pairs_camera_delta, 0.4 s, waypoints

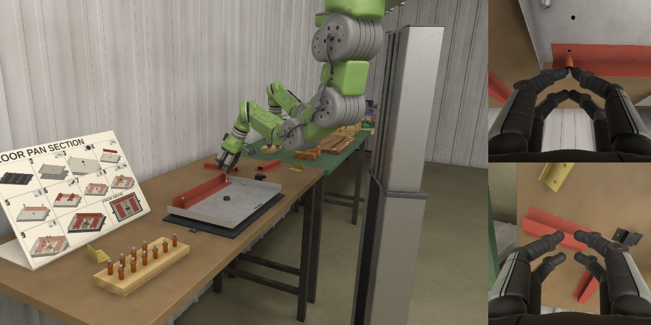R 140 -82 1737, -2 96 27, -19 26 -95, 12, tips 18 -14 147, 18 14 146, -18 14 147, -18 -14 147. L -82 23 1444, -39 82 42, -46 22 -86, 4, tips 19 9 147, 18 -11 147, -18 -7 146, -18 6 146. Base. Camera 1352, 2 -96 -27

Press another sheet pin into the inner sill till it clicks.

R: position x=+0 y=+0 z=+1 thumb thumb_x=+0 thumb_y=+0 thumb_z=+0 index index_x=+0 index_y=+0 index_z=+0 middle middle_x=+0 middle_y=+1 middle_z=-1 ring ring_x=+0 ring_y=+0 ring_z=+0 | L: position x=+1 y=+3 z=+0 grip=-4 thumb thumb_x=+0 thumb_y=-5 thumb_z=-2 index index_x=+0 index_y=+6 index_z=-2 middle middle_x=+0 middle_y=+4 middle_z=-2 ring ring_x=+0 ring_y=-4 ring_z=-2 | base forward=+0 left=+0 turn_left=+0.0
